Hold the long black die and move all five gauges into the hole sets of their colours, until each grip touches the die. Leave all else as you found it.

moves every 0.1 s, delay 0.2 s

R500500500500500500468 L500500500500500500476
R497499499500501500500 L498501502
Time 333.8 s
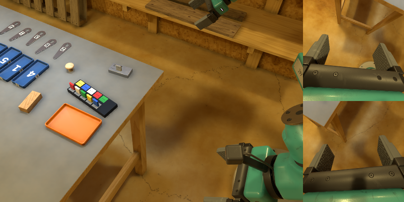C552 R534647466425566501487485598094 L527632304434569529535494593094

R493499497501502501500 L495502506500501501500
R487498495501503502500 L491503511501502501500
R482496493501505502500 L488505516502503501500
R476495491502507502500 L483507521502505502500
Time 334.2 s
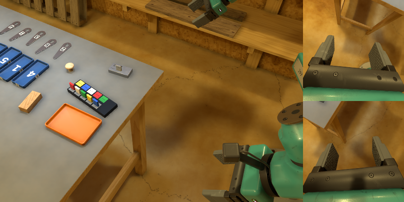C552 R532647465425566503489484598068 L526633306434568530536494593070

R470494489502509502500 L479508526502505503500
R465495485502510502500 L474510532502506503500
R462495483502512501500 L471512536503506504500
R461496481501513499500 L470513538503506504500
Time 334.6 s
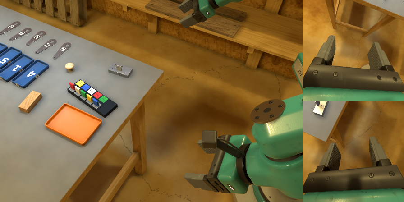C552 R521645460424563513501481598062 L518636316434566537543493590070

R461497479500514498500 L470513539503506505500
R462500478499513497500 L470514540503506505500
R463503476498513496500 L470516540503505505500
R465506476497513495500 L470516541503505505500
